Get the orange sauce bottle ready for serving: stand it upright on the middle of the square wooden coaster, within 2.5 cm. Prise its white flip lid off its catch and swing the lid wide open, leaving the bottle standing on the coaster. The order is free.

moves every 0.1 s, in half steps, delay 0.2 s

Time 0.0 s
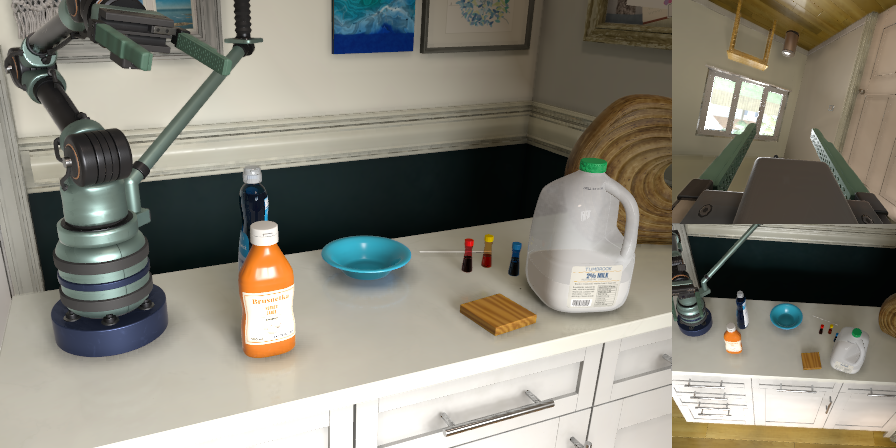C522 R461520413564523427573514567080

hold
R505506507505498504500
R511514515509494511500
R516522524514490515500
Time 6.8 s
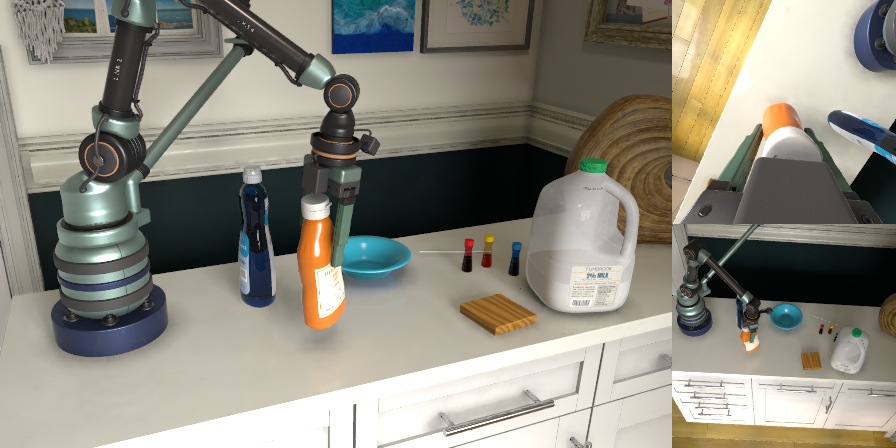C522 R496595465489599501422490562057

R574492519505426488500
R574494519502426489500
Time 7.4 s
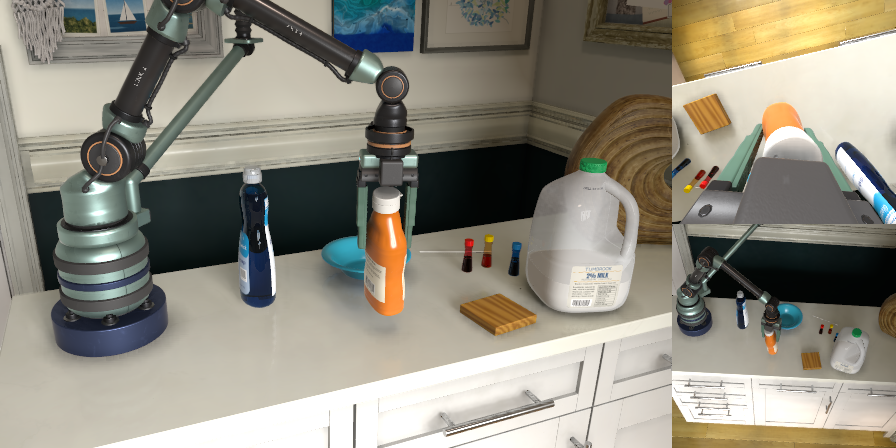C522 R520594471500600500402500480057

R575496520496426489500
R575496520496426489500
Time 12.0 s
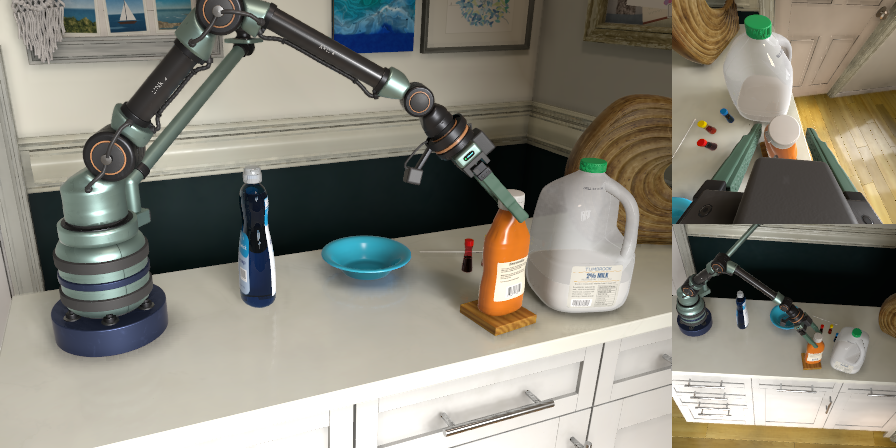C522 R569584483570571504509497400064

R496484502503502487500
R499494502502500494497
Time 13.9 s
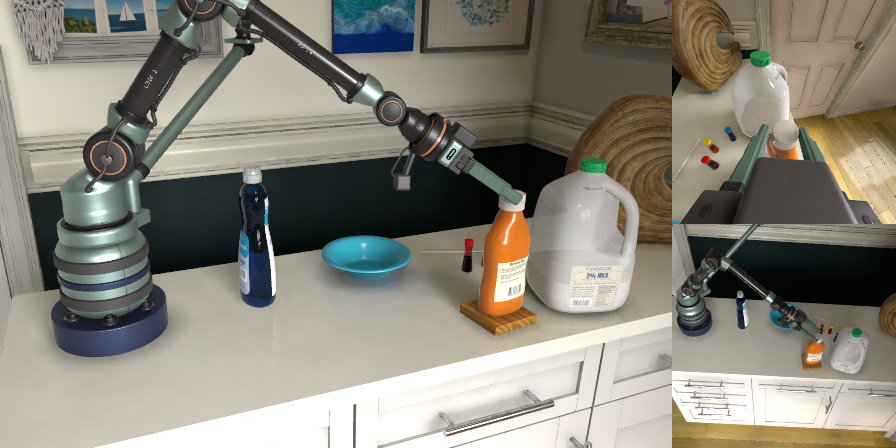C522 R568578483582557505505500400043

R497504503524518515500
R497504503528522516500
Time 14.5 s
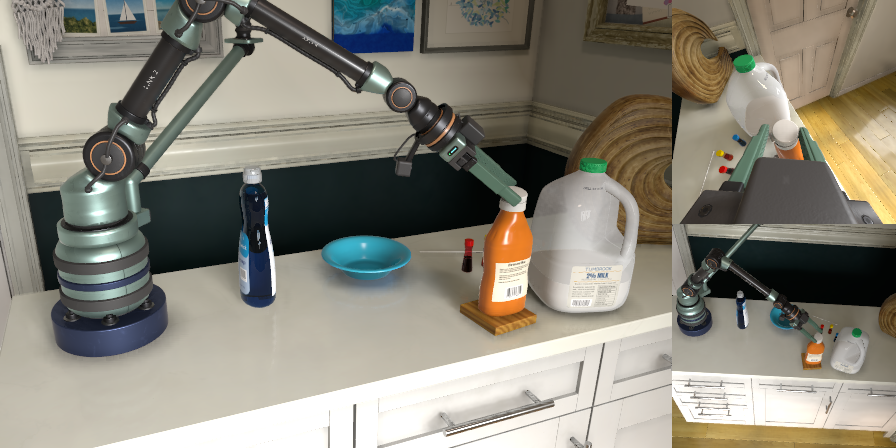C522 R568577482576564504487521403043

R499500502528526508500
R499500502529526506500
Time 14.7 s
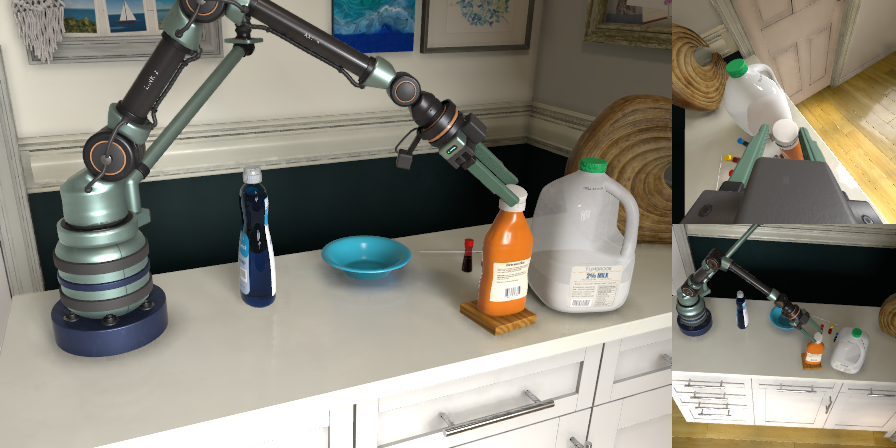C522 R568577482574568503475532409043

R497500500529528504500
R497498500529528504500
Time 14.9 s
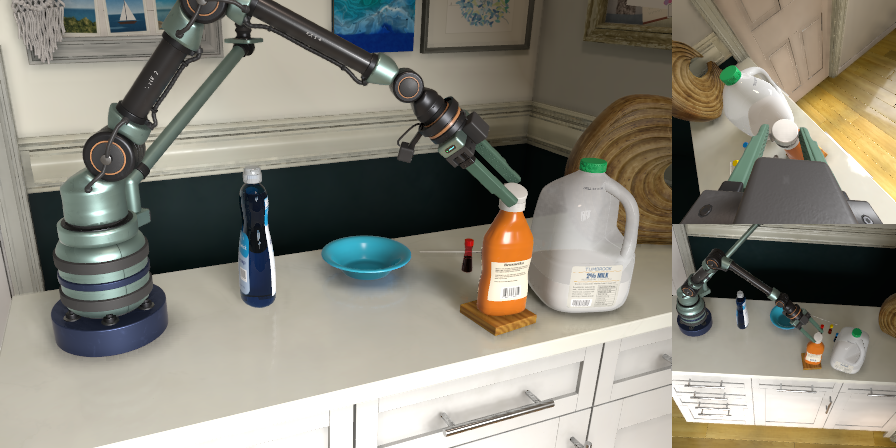C522 R568576482572569503468538413044

R499498502527526502500
R499502502526524501490
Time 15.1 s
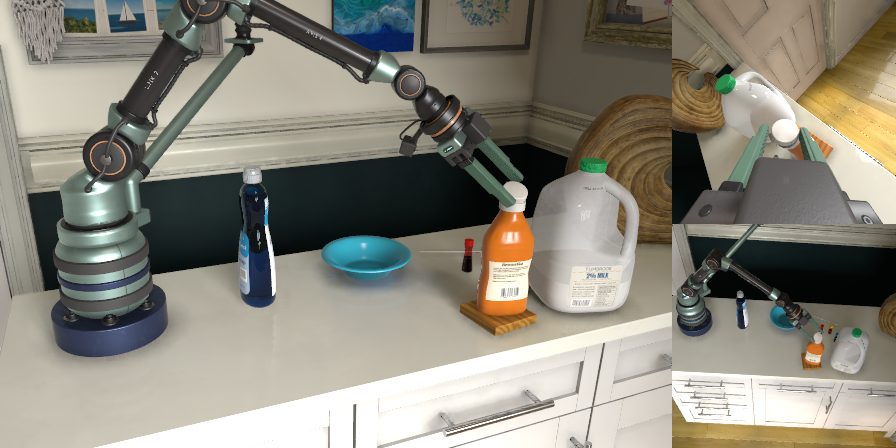C522 R568576481572570503456548424044

R497504500516516500490
R499506502507506501490
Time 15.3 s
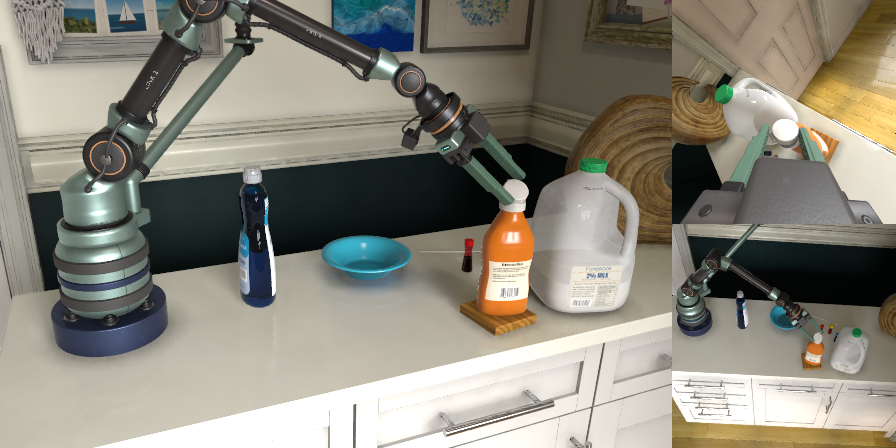C522 R568575481572570503449555434042

R499506502
hold
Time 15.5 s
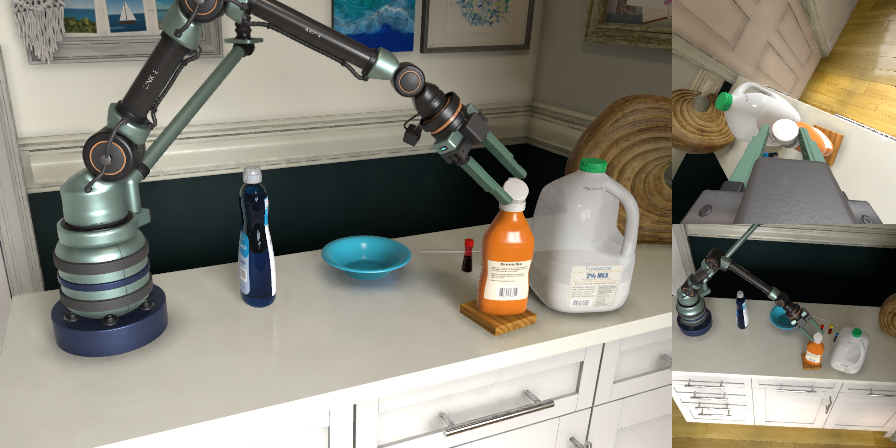C522 R568575481572569503447558438042

hold
hold
R500500500500500500500
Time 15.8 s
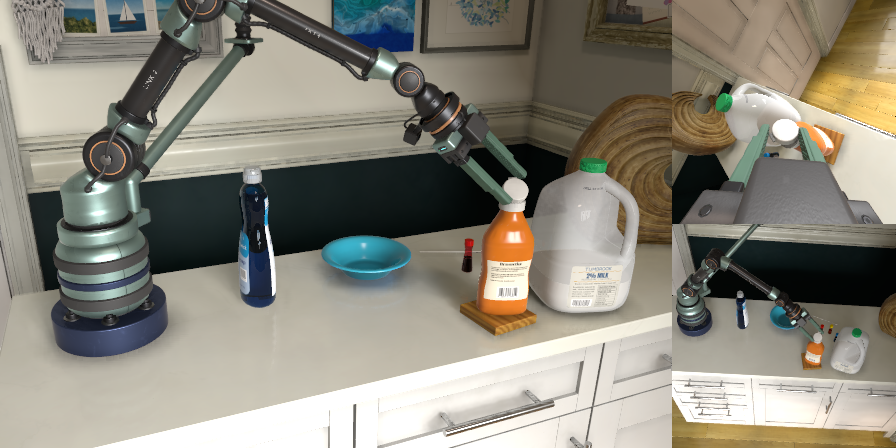C522 R568575481572569503446558439042

hold
hold
hold
R500500500500500500524
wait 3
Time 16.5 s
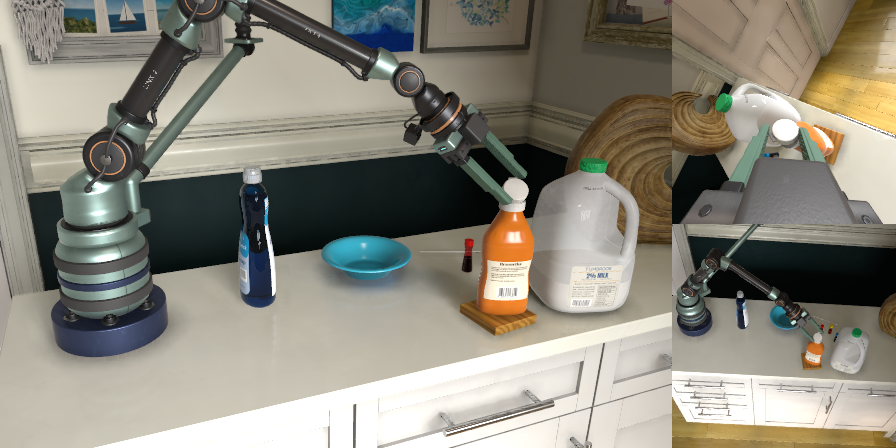C522 R568575481572569503446558439042

R500500500487488500500
R499504502457460498500
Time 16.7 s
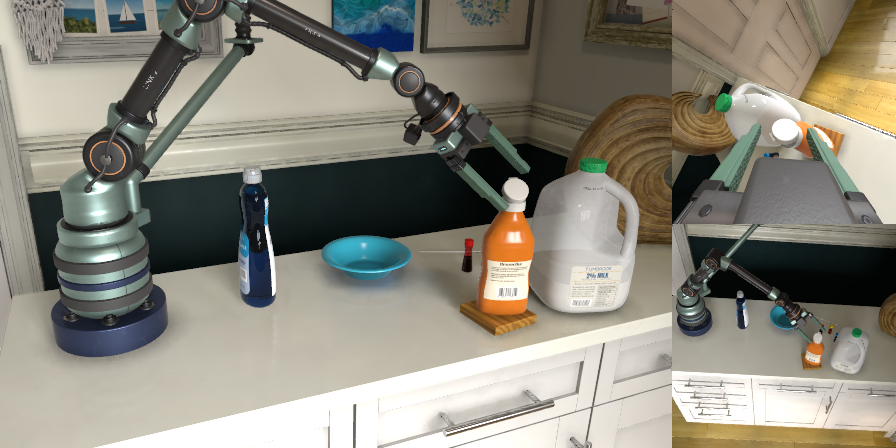C522 R568575481572569503446558439066

R499504502433436498500
R502502501425428496500
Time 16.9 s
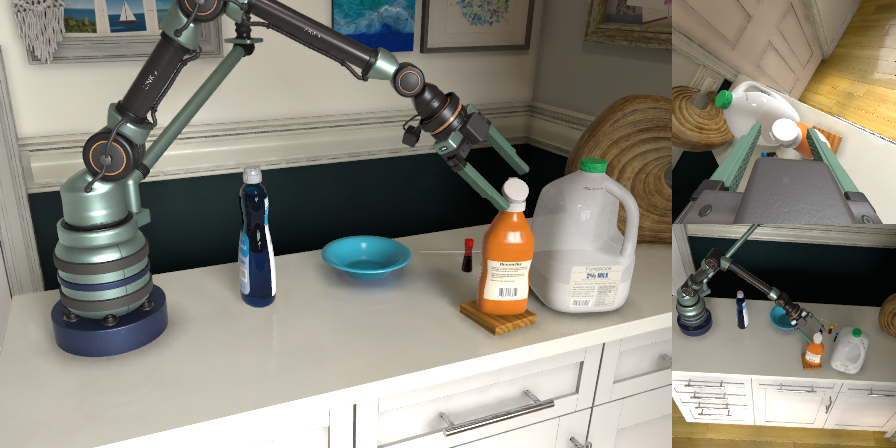C522 R568575481572569503456549425066

R502500501425426496500
R500500500423426497500
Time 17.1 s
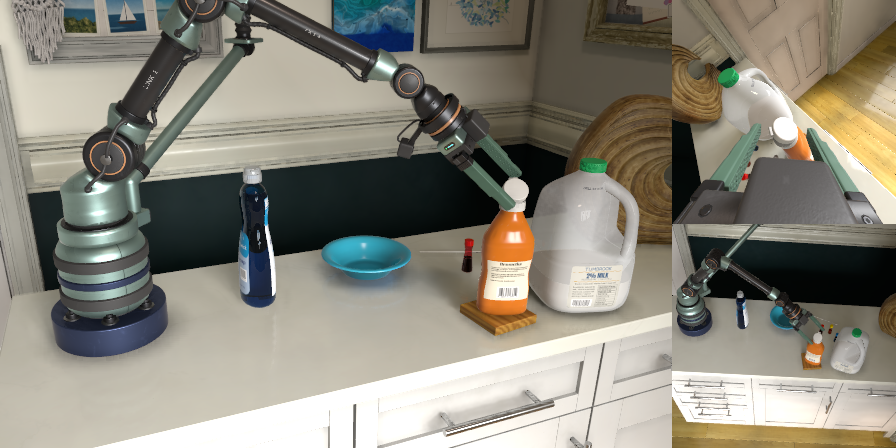C522 R568575481572569503480525405066

R503496497432436497500
R511488494454458498500
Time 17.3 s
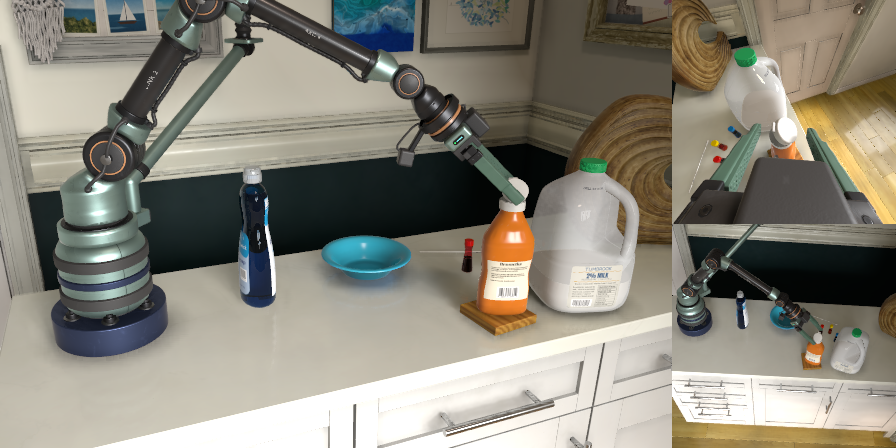C522 R568575481572569503508496400066

R518482492474478499500
R516482487484488500500
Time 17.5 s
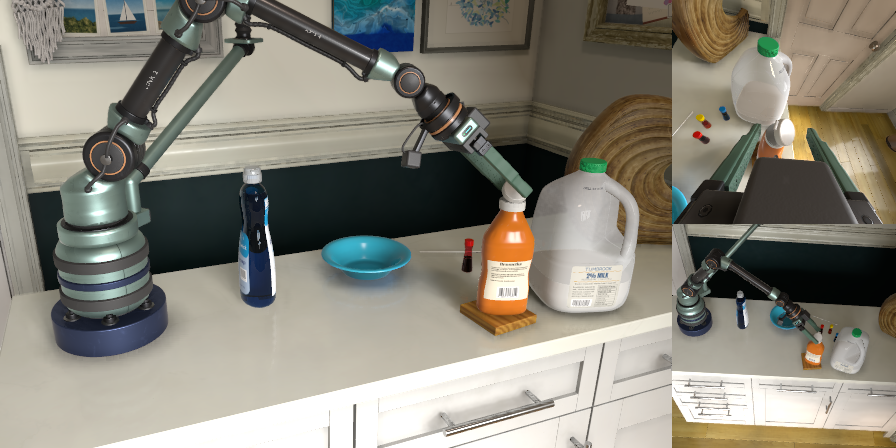C522 R569574481572569503525478406066

R512484484490494499500
R506486484
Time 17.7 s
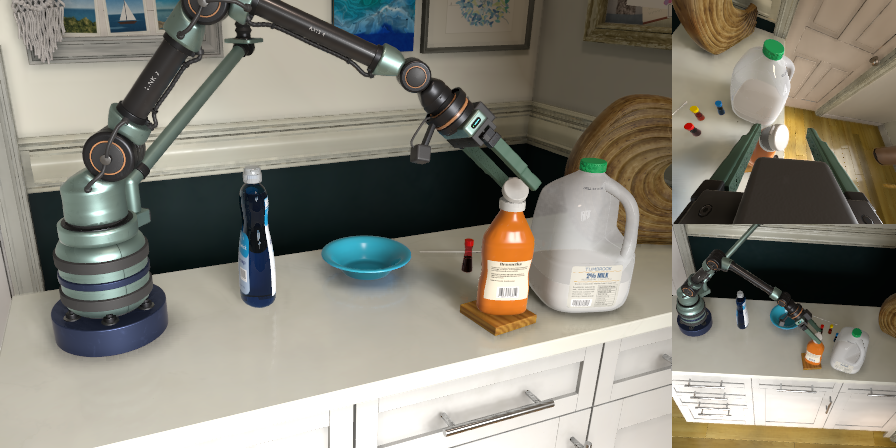C522 R571572479572570502530472409066

R500486484
R497486482500502500500
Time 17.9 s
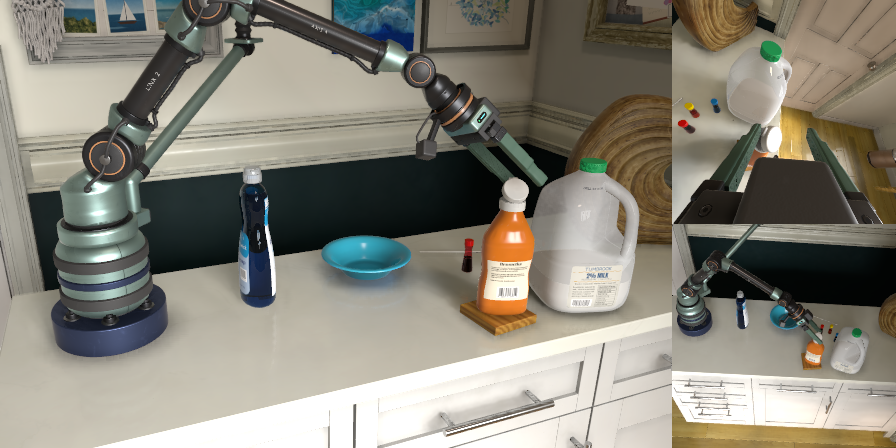C522 R571571478572569501531470410066

R497486479500504500500
R495488475500504500500
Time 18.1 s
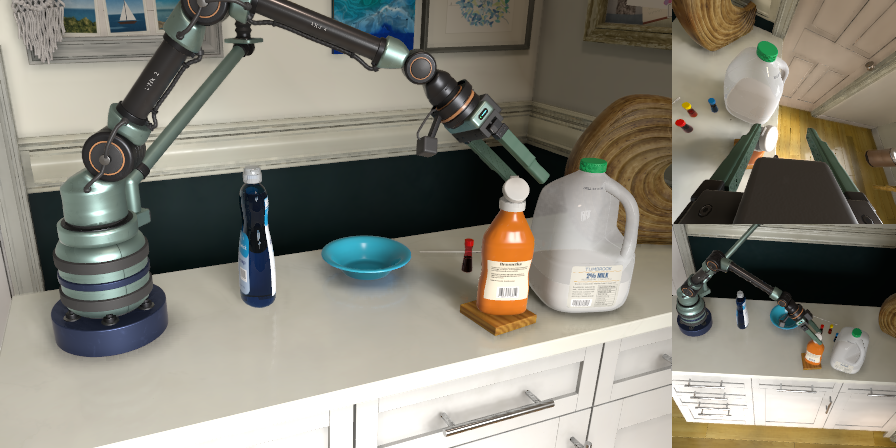C522 R571570476572569501530470410066

R495492472500504500500
R496498470500506500500
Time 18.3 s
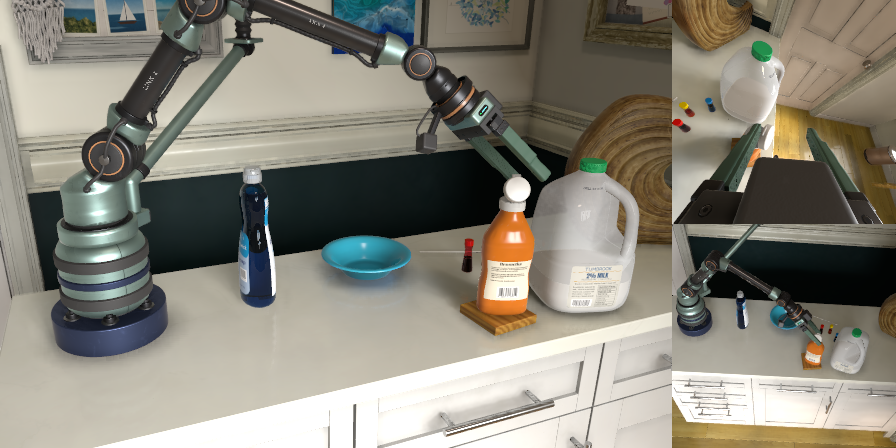C522 R571568474572569500529470409066

R498504472
R499508473500504500500
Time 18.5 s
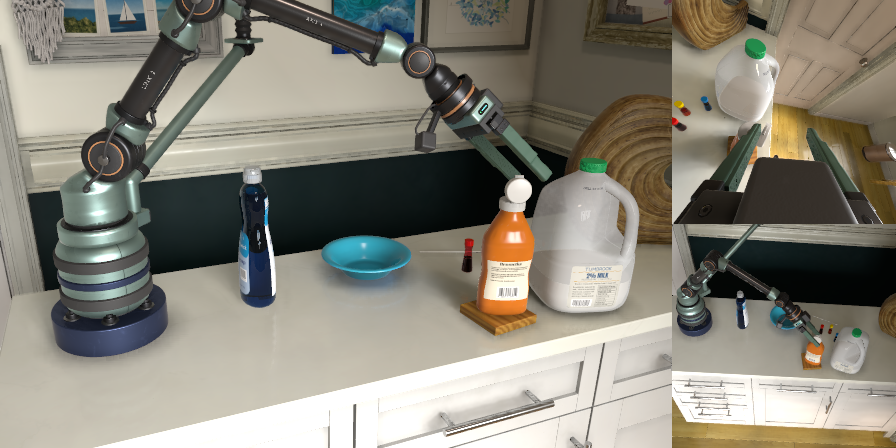C522 R570567470572569498527470409066

R498512477500504500500
R499514483500504500500
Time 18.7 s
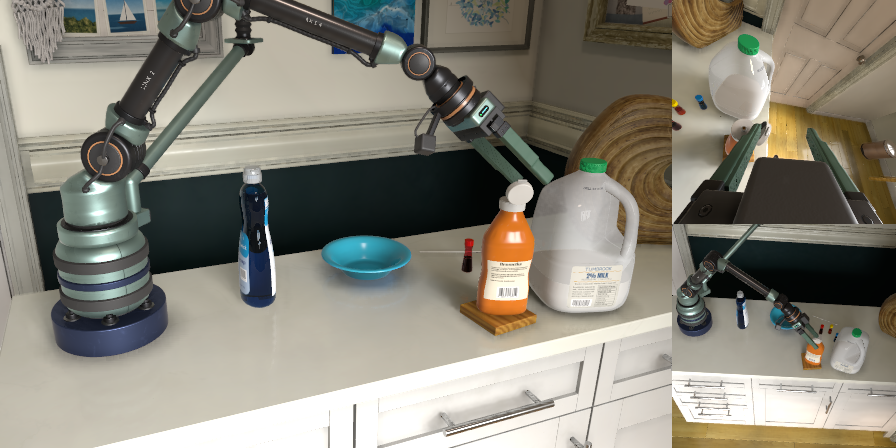C522 R570568468572569497526469408066

R500512487
hold
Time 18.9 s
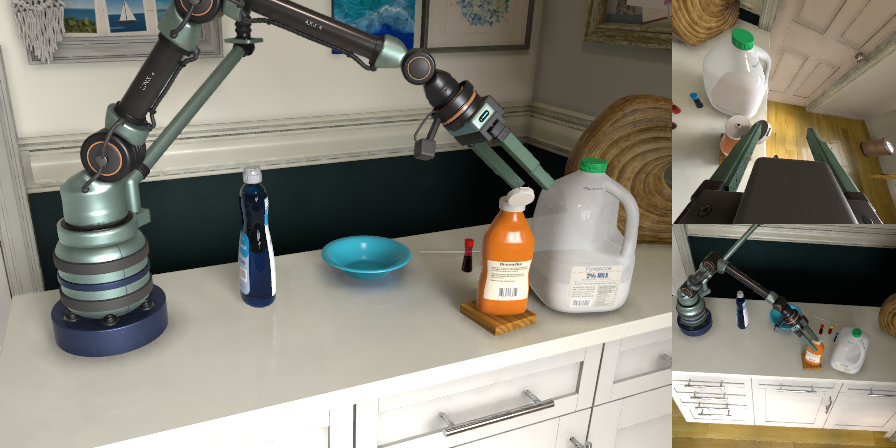C522 R570569466572569496525469408066

hold
R498500499
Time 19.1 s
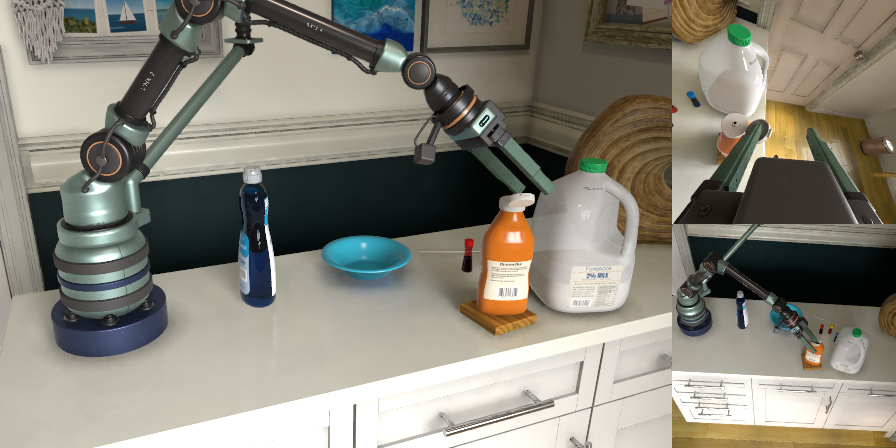C522 R570570465572569496524469408066

hold
R497492500
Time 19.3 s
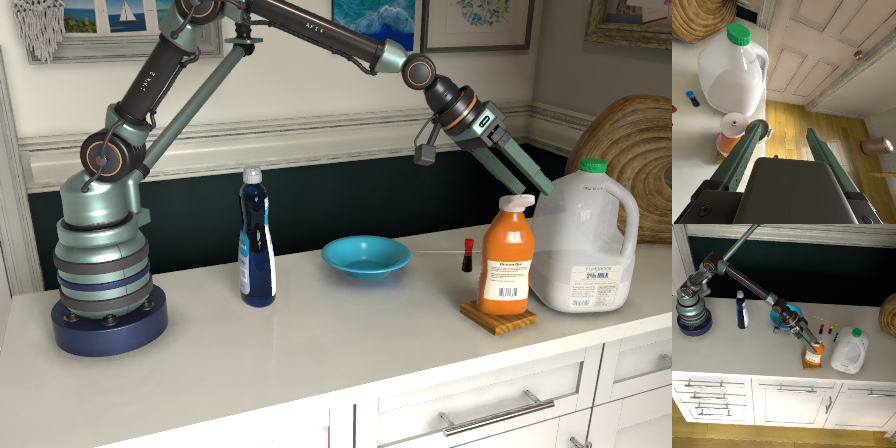C522 R570571464572569496524469408066

R494476500
R483458501
